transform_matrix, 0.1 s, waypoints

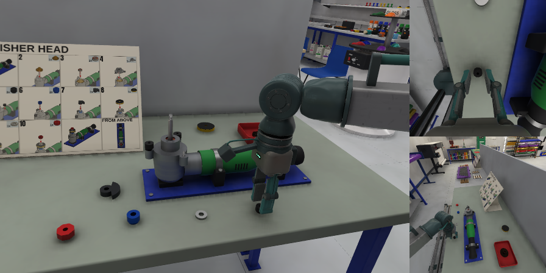R 587 -430 31, 0 0 -100, 1 -100 0, 30. Base. Camera 846 -4 403, -25 -86 -44, -97 25 7
matrix: 1.000 0.015 0.002 0.587 0.015 -1.000 0.003 -0.430 0.003 -0.003 -1.000 0.031; gripper: 0.030
base: 0.000 0.000 0.000

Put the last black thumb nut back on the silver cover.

matrix: 1.000 0.015 0.003 0.587 0.015 -1.000 0.003 -0.430 0.003 -0.003 -1.000 0.021
base: -0.001 0.000 0.000
